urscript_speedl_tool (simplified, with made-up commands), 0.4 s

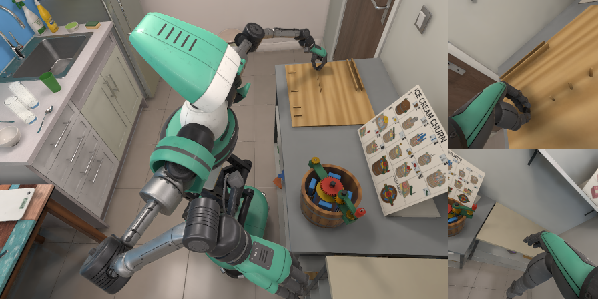R 22 573 126, 0 100 0, 94 0 -33, 96, tips 15 -12 123, 21 106 124, 4 106 125, -13 107 122, -28 104 102. L 404 959 1243, 0 100 0, -100 0 7, 6, tips 14 -36 125, 25 -57 126, 6 -57 125, -10 -41 57, -21 -40 51. Base. Camera 1004, -10 80 60, 99 13 0

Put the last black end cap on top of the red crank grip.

right: speedl(in_tool([0.000, 0.000, 0.000, 0.00, 0.00, 0.00]), a=5)
right: rq_move(0)
right: set_thumb([0.000, 0.000, 0.000])
right: set_index([0.000, 0.000, 0.000])
right: set_middle([0.000, 0.000, 0.000])
right: set_ring([0.000, 0.000, 0.000])
right: set_little([0.000, 0.000, 0.000])
left: speedl(in_tool([0.191, 0.005, -0.102, -0.03, -0.04, 0.08]), a=5)
left: rq_move(255)
left: set_thumb([0.003, -0.007, -0.003])
left: set_index([-0.002, 0.003, -0.002])
left: set_middle([0.000, 0.004, -0.001])
left: set_ring([-0.002, -0.006, -0.004])
left: set_little([-0.001, -0.002, -0.001])
set_base([0.000, 0.000, 0.000])
